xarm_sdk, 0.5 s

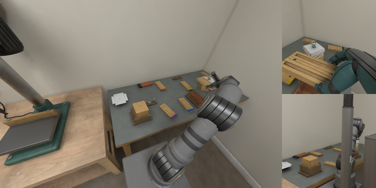R 351 -532 198, 62 -2 -79, -2 -100 1, 52, tips 13 9 105, 17 73 105, 4 74 105. Base. Camera 16 130 631, 68 -24 -69, -34 -94 0
arm.set_servo_cartesian([351.5, -531.6, 197.9, 179.5, -38.2, -1.1])
arm.set_gripper_position(546)
arm.move_thumb(13.4, 8.9, 104.6)
arm.move_index(17.2, 73.1, 105.3)
arm.move_middle(4.0, 73.6, 105.1)
base.move(0.0, 0.0, 0.0)

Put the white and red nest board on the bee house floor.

arm.set_servo_cartesian([351.8, -531.7, 87.5, 179.5, -38.3, -1.1])
arm.set_gripper_position(391)
arm.move_thumb(16.6, 43.0, 95.5)
arm.move_index(16.7, 52.1, 102.4)
arm.move_middle(4.1, 60.0, 103.0)
base.move(0.1, 0.0, 0.0)
